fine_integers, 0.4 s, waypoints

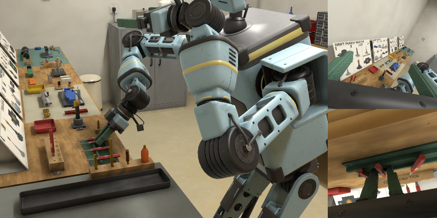R 479 -249 22, 71 0 -70, 0 100 0, 18. L 415 66 494, 50 -86 -7, -85 -51 15, 110. Base. Camera 710 1072 618, -32 -88 -34, -94 34 0
47855,-24944,2184,31,23522,20,1825,41534,6612,49418,16811,-8009,14362,11000,0,0,0

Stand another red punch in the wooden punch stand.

47836,-24919,2238,32,23517,25,25,41563,6684,49457,16838,-7992,14355,11000,-5,9,0
